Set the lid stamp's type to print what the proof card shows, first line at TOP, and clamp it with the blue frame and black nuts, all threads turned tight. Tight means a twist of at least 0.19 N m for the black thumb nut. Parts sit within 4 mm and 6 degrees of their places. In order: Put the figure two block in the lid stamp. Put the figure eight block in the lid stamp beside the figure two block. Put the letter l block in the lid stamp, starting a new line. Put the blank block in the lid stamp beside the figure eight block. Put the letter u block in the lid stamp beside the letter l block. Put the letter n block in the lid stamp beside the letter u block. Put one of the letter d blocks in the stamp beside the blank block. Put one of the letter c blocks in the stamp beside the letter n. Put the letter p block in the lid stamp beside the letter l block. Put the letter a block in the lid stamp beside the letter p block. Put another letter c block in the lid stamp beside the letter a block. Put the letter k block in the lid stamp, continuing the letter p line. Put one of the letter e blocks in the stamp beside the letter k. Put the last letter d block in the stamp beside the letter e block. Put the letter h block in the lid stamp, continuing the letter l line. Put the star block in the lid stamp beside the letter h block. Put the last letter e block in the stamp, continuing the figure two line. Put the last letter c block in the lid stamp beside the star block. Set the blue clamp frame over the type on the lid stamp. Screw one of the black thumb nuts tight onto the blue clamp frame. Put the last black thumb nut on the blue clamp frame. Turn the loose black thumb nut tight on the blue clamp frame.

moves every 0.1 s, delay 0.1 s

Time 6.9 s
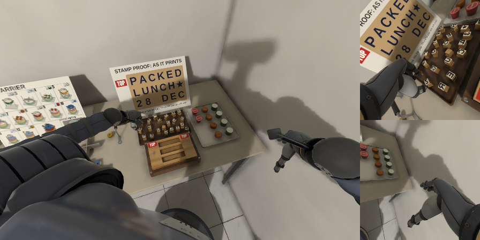C553 R584613302500600500549500587096t515488623i521606624m504606625r487607622l472604602e627588225 L446662364500600500473500404012t515472624i515435625m506456574r490460566l478461560e387593282 E529552

hold
L501508500
L501515500500499500500
L501517500
L500514500
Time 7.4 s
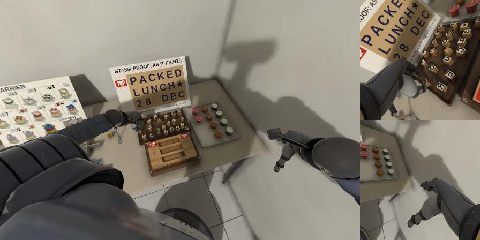C553 R584613302500600500549500587096t515488623i521606624m504606625r487607622l472604602e627588225 L446666364500600500474500404012t515472624i515435625m506456574r490460566l478461560e388596282 E529552

L500509500
hold
L500501500
hold
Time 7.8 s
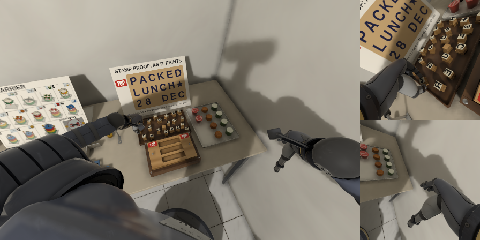C553 R584613302500600500549500587096t515488623i521606624m504606625r487607622l472604602e627588224 L446670364500600500474500403012t515472624i515435625m506456574r490460566l478461560e390598281 E529552

hold
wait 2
Le504509492
Le508515487
L500500499t500496500i500504500e508514489
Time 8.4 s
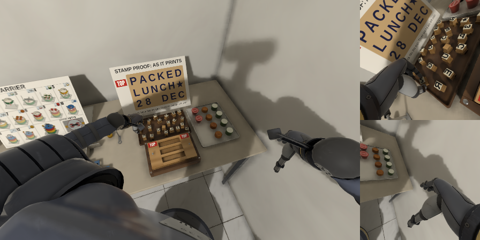C553 R584613302500600500549500587096t515488623i521606624m504606625r487607622l472604602e627588224 L446670364500600500474500403012t515472624i515435625m506456574r490460566l478461560e391600280 E529552

L500501500e505508494
hold
L500500500t500497500i501504500
L500496500t500501500i500501500
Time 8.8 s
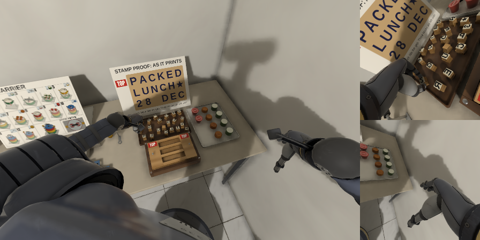C553 R584613302500600500549500587096t515488623i521606624m504606625r487607622l472604602e627588224 L446670364500600500474500403007t515469624i515438625m506457574r490460566l478461560e393604277 E529552

L500488500t500497499i501504499m500500499r500500499l501500499
L501476498500502500500t500492497i501508497m500500497r500500497l501500497
L506460495501508500500t501489497i501510497
L513454491501517499500m500500497r500500497
